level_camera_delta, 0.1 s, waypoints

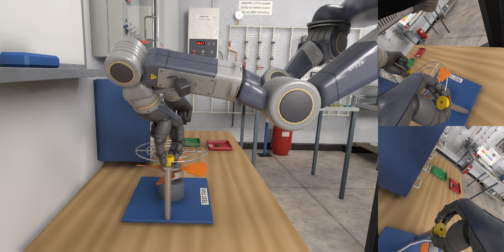R -45 194 807, 0 100 0, 24 0 97, 23, tips 15 28 125, 25 64 125, 6 67 125, -10 43 56, -22 42 51. L -44 194 570, -1 100 0, -50 0 -87, 22, tips 18 -28 124, 24 -65 125, 7 -66 126, -10 -43 56, -22 -42 51. Base. Camera 359, 0 21 98, 100 -2 0

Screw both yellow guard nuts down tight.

R502501499499401500511t500496500i500508501m500504500r500498503l500499503 L502500501501401499509t499504500i500496500m500495499r500500500l501501501 B500500500
